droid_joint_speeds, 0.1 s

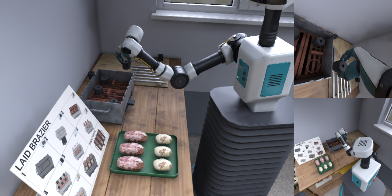R joints 62 -1 76 -41 -109 19, 593 -332 995, -23 -22 -95, 70 -72 0, 35, tips 15 22 124, 23 72 126, 6 72 125, -10 43 56, -22 42 51. Torso joints 256. Base. Camera 633 838 1561, -12 -82 -57, -99 12 3

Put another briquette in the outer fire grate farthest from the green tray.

[-0.09, -0.29, -0.19, -0.13, 0.26, 0.24, 0.80, 0.000, 0.000, 0.000, 0.000, 0.000, 0.000, 0.000, 0.000, 0.000, 0.000, 0.000, 0.000, 0.000, 0.000, 0.000, 0.000, 0.000, 0.000, 0.00]
